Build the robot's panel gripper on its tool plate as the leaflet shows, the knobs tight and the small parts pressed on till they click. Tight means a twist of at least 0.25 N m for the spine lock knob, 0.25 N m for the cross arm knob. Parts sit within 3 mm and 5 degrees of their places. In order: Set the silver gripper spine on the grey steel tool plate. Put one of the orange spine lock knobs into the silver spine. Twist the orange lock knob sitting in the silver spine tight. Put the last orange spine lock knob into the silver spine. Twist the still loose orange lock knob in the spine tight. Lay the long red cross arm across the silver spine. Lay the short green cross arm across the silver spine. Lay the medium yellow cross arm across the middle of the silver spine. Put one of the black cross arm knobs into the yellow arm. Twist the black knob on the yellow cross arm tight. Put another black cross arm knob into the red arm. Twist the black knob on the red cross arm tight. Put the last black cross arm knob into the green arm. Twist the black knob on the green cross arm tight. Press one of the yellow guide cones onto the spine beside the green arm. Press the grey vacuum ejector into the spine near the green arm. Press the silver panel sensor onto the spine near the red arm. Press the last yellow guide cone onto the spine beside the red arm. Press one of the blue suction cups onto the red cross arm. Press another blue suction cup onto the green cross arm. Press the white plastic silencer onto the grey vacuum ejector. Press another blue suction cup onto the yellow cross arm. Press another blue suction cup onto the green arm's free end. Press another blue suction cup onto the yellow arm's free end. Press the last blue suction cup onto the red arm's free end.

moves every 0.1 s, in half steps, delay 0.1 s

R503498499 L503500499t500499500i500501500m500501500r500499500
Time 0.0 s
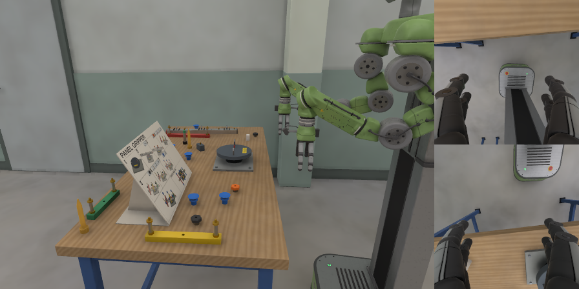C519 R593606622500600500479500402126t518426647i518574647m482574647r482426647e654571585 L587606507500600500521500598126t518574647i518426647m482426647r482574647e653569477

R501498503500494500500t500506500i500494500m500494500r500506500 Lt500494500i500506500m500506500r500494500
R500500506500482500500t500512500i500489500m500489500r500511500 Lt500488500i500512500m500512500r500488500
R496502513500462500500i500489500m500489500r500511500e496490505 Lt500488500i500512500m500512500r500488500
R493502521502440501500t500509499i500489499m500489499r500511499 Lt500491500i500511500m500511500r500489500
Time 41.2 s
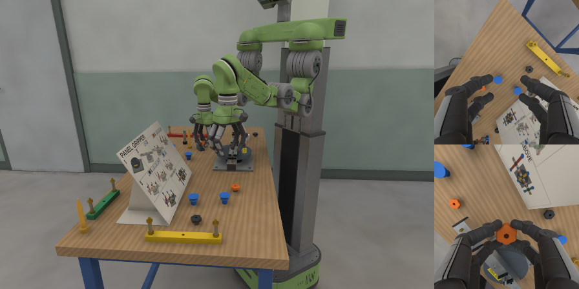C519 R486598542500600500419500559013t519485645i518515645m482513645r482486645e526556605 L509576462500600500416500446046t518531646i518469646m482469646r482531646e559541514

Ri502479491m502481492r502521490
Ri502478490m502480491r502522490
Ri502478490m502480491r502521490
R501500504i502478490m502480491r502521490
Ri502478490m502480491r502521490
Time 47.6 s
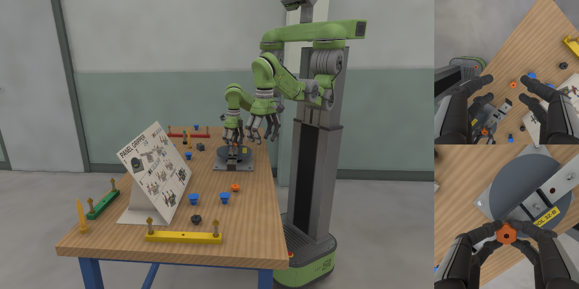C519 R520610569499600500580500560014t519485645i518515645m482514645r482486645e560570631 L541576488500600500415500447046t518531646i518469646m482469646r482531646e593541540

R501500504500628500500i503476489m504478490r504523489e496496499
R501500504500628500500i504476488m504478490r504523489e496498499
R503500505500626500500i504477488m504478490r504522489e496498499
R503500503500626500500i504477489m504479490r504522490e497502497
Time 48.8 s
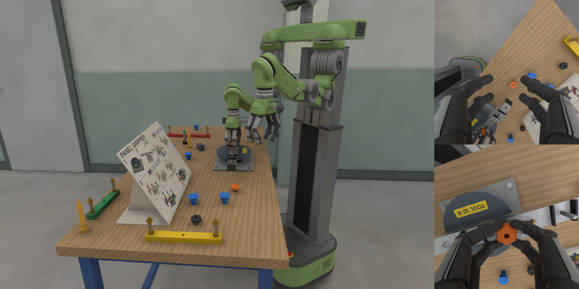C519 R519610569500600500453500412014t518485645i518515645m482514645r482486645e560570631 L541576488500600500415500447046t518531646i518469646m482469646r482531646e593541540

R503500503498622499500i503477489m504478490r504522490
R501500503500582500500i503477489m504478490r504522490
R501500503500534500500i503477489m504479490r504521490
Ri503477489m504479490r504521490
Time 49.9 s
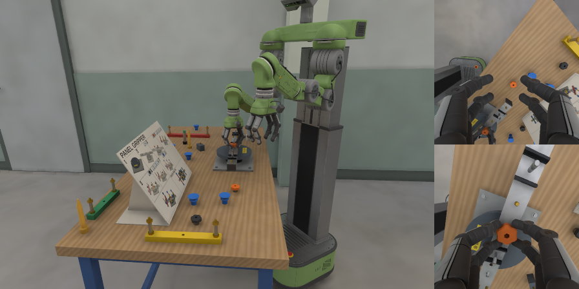C519 R520610569500600500404500472018t518483646i518517646m482516646r482485646e560572631 L542576488500600500415500447046t518531646i518469646m482469646r482531646e593541540

R501500503500412500500t500495500i500505500m500506500r500494500
R501500503500388500500t500493500i500506500m500508500r500492500
R502498501500382500500t500492500i500506500m500509500r500492500
R501498503500382500500t500497501i500504501m500505501r500496501
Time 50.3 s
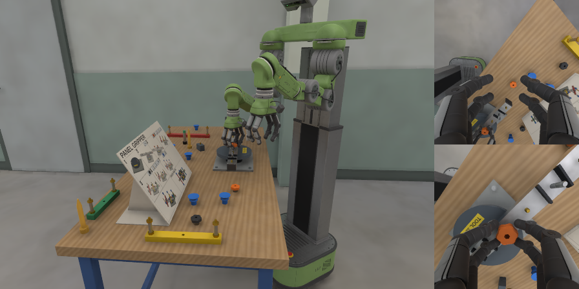C519 R520610569500600500430500429027t518479646i518521646m482521646r482480646e560570631 L541576488500600500415500447046t518531646i518469646m482469646r482531646e593541540

R501498503500382500500i500501501m500501501
R501498503500382500500
R501498503500382500500
R501498503500382500500
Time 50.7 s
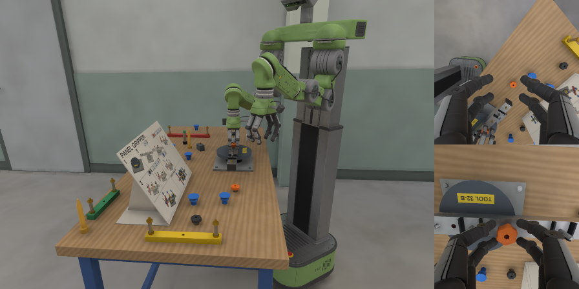C519 R520610569500600501517500401033t518475647i518525647m482525647r482475647e561565632 L541576488500600500415500447046t518531646i518469646m482469646r482531646e593541540

R501498503500382500500
R501500503500382500500
R501500503500382500500
R501498503500382500500
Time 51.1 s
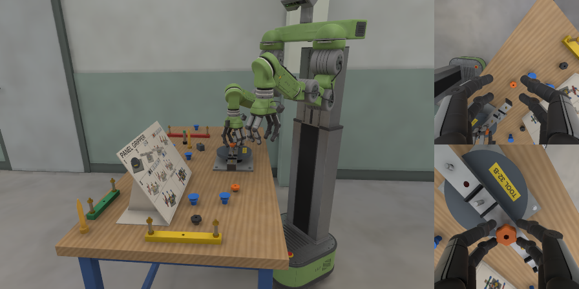C519 R520610569500600501585500447033t518476647i518524647m482525647r482475647e561562633 L541576488500600500415500447046t518531646i518469646m482469646r482531646e593541540

R501498503500384500500
R501498503500382500500e499492502
R501500504499382502500
R501498503499384502500e500502500
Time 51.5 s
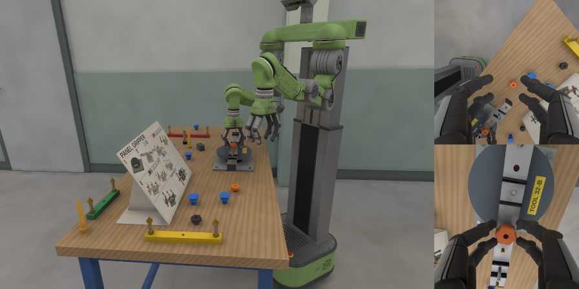C519 R520610569500600501598500517033t518476647i518524647m482524647r482475647e562559633 L541576488500600500415500447046t518531646i518469646m482469646r482531646e593541540

R501498503500384500500
R501498503500382500500
R499498504500382500500
R501500504500382500500
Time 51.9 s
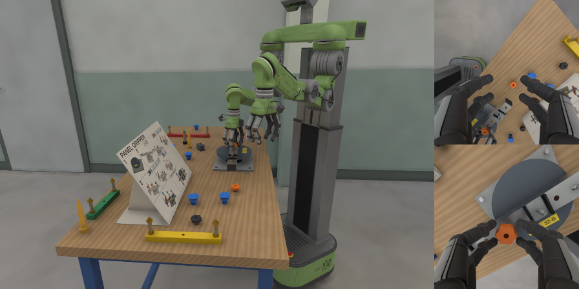C519 R520610569499600500554500584033t518476647i518524647m482524647r482475647e562558633 L541576488500600500415500447046t518531646i518469646m482469646r482531646e593541540

R501500503500382500500
R501498503500382500500
R501498503500382500500t500503500i500497500m500497500r500502500
R501498503500382500500t500505500i500494500m500495500r500505500
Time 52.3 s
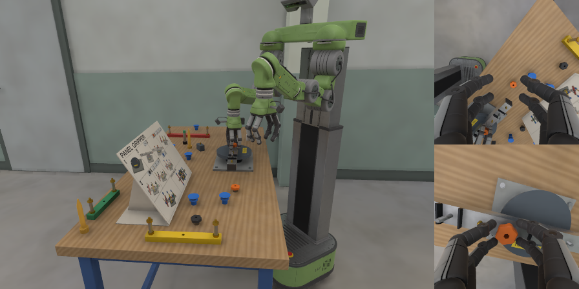C519 R520610569500600500473500596033t518476647i518524647m482524647r482475647e562555634 L541576488500600500415500447046t518531646i518469646m482469646r482531646e593541540

R501500503500386500500t500505500m500495500r500505500
R501498503498412499500t500505500i500494500m500494500r500505500
R501498503498452499500t500505500i500494500m500495500r500505500
R501498503500520500500t500505500i500499500m500495500r500505500
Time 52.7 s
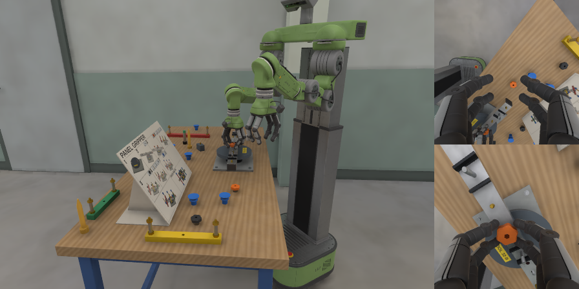C519 R520610569500600499412500547022t519482647i518519647m482519647r482481647e562553634 L541576488500600500415500447046t518531646i518469646m482469646r482531646e593541540

R501500503500582500500t500507497i500488495m500490496r500510496
R501500503500618500500t500515493i500477489m500478490r500520491
R501500503500626500500t500518491i500472486m500473486r500524488
R501498503500626500500t500515493i500477489m500478489r500520490
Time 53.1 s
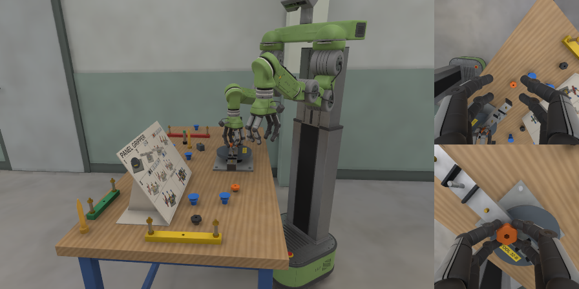C519 R520610569500600500442500581015t519485646i518516646m482515646r482485646e562556634 L541576488500600500415500447046t518531646i518469646m482469646r482531646e593541540

R501496503500626500500t499514494i500478490m500480491r500519491
R501496503500628500500t499513494
R501496503499628502500m500481491
R501496503499626502500
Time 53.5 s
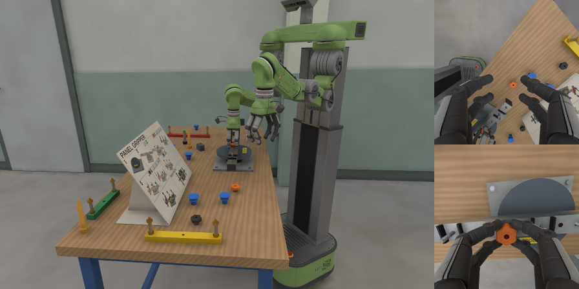C519 R520611569500600500538500592014t519485646i518515646m482514645r482485645e562562633 L541576488500600500415500447046t518531646i518469646m482469646r482531646e593541540

R501496503500626500500
R501496503500626500500
R501496503500626500500
R501496504500626500500
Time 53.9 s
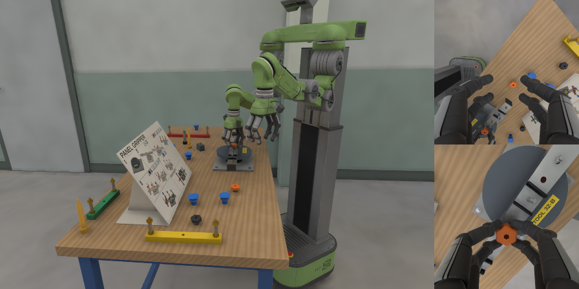C519 R520611569499600501592500539014t519485646i518515646m482514645r482485645e561566632 L541576488500600500415500447046t518531646i518469646m482469646r482531646e593541540

R501496504498626499500
R501496504498626499500e497510495
R501496504500628500500
R503496503500626500500e495500496
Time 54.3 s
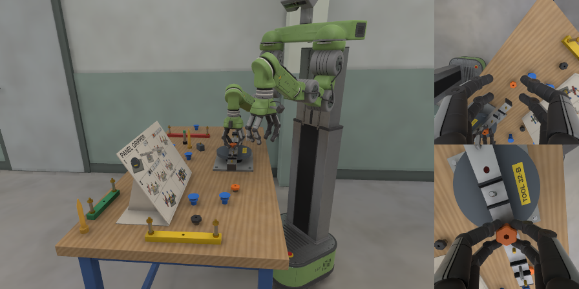C519 R520611569500600501582500443014t519485646i518515646m482514645r482485645e560570631 L541576488500600500415500447046t518531646i518469646m482469646r482531646e593541540

R503496503500626500500e496496499
R503496503498626499500e496496499
R503496503498626499500e496500499
R503496503498626499500e496500499
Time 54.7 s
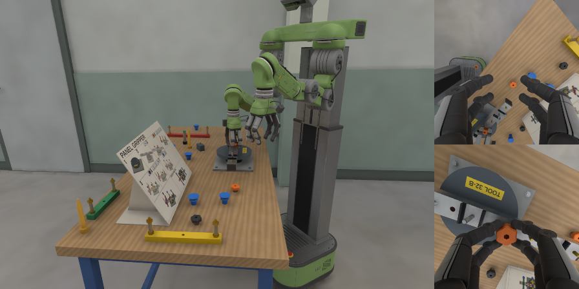C519 R519611569500600500506500400014t519485646i518515646m482514645r482485645e560570631 L541576488500600500415500447046t518531646i518469646m482469646r482531646e593541540

R503496503500626500500e498500499
R503496503500628500500e498500499
R503496503500628500500
R503496503498626499500
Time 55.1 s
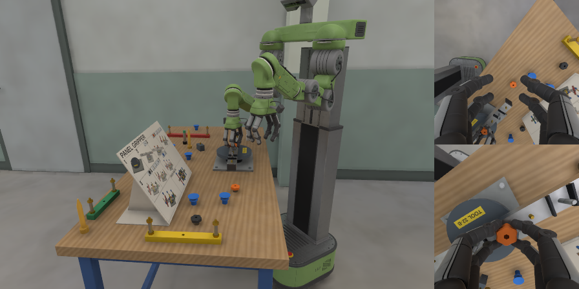C519 R519611569501600500426501433014t519485646i518515646m482514645r482485645e560571631 L541576488500600500415500447046t518531646i518469646m482469646r482531646e593541540

R503496503498620499500
R503496503500580500500
R501496503500536500500
hold
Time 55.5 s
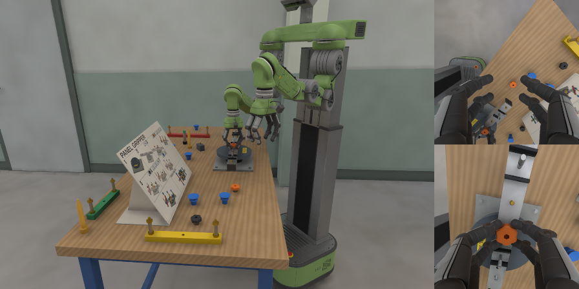C519 R519611569501600499400501493014t519485646i518515646m482514645r482485645e560574630 L541576488500600500415500447046t518531646i518469646m482469646r482531646e593541540

Rt499510496i501485494m501487495r501513495
Ri501484494m501486494
Ri501485494m501487495
R503496503t499510496i501485494m501487495r501513495
R503494503m501487495r501512495
Rt499509496i501486494r501512495
Rt500511495i501483493m501485493r501514494
Rt500509496i501486494m501487494r501512495
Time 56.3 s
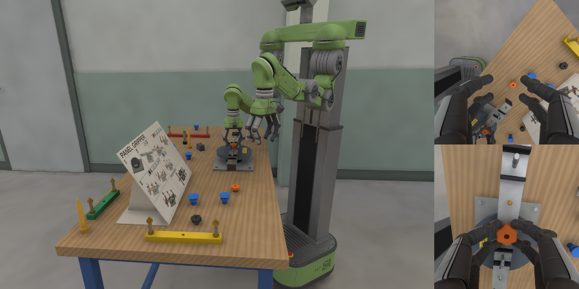C519 R520611569500600499400500497015t519485646i518516646m482515646r482485645e560574630 L541576488500600500415500447046t518531646i518469646m482469646r482531646e593541540

Rt500510496i501485494m501486494
Rt499505498i500491497m500492497r500507497
Rt500501500i500499500m500499500r500501500
R503494503500498500500t500499500i500501500m500501500r500499500
R503496503500494500500t500498500i500501500m500501500r500499500e498492499
R501496503500472500500i500501499m500501499r500498499
R501498503500430500500t500497500i500501500m500502500r500497500
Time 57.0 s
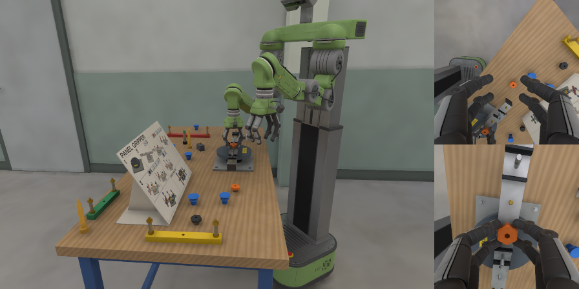C519 R520610570501600500401501489020t519483646i518519647m482518646r482483646e560573631 L541575488500600500415500447046t518531646i518469646m482469646r482531646e593540540

R501498503500396500500t500494500i500505499m500507500r500493500
R501500503500380500500t500493500i500506499m500508500r500493501
R501500503500378500500i500505500m500507500r500495501
R501498503499378502500i500502500m500503500
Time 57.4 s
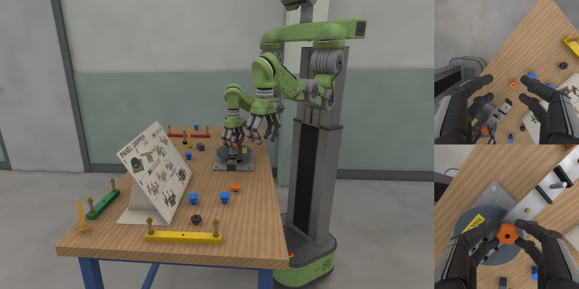C519 R520610569501600500438501421032t519476646i518524646m482525646r482476646e560570631 L541576488500600500415500447046t518531646i518469646m482469646r482531646e593541540

R501498503499378502500m500500501
R501498503500378500500m500499500
R501500503500378500500
R499500502500378500500
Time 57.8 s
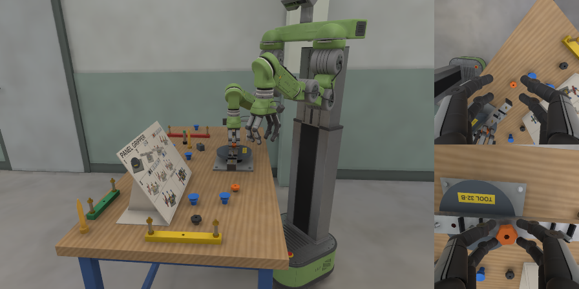C519 R520610569501600500509500400034t519475646i518525646m482525647r482476647e561567632 L542576488500600500415500447046t518531646i518469646m482469646r482531646e593541540

R499498502500378500500
R501498503500380500500
R501498504500378500500
R501498503500378500500
